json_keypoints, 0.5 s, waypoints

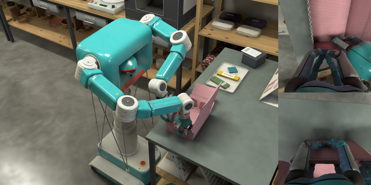R 512 -113 37, 0 -2 -100, -75 66 -1, 14, tips 0 -10 119, 10 0 119, 0 17 119, -17 0 119. L 436 -112 88, 34 3 -94, 62 74 24, 0, tips 0 8 123, 8 0 124, 0 -6 121, -7 0 124. Base. Camera 1000 -1045 1206, -48 59 -65, 80 59 -6
{"right": {"points": [512.4, -111.1, 156.5, 524.8, -124.2, 36.7, 499.1, -101.9, 36.4], "thumb": [0.0, -10.5, 119.4], "index": [10.3, 0.0, 118.7], "middle": [0.0, 16.9, 119.4], "ring": [-16.8, 0.0, 119.3]}, "left": {"points": [395.5, -115.2, 201.3, 442.1, -104.8, 90.7, 429.7, -119.6, 85.9], "thumb": [0.0, 7.7, 122.8], "index": [7.6, 0.0, 123.7], "middle": [0.0, -5.6, 121.2], "ring": [-7.4, 0.0, 123.6]}, "base": [0.0, 0.0, 0.000]}

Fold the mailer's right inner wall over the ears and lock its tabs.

{"right": {"points": [512.6, -110.8, 154.4, 523.3, -122.8, 34.5, 500.0, -102.6, 34.3], "thumb": [0.0, -8.9, 118.7], "index": [8.3, 0.0, 117.8], "middle": [-1.0, 14.9, 118.9], "ring": [-15.5, 0.0, 119.1]}, "left": {"points": [396.5, -114.4, 185.7, 442.9, -103.5, 75.1, 430.1, -118.8, 70.2], "thumb": [0.0, 4.6, 121.1], "index": [1.6, 0.0, 121.0], "middle": [0.0, -3.6, 120.2], "ring": [-1.8, 0.0, 120.7]}, "base": [0.2, 0.0, 0.000]}
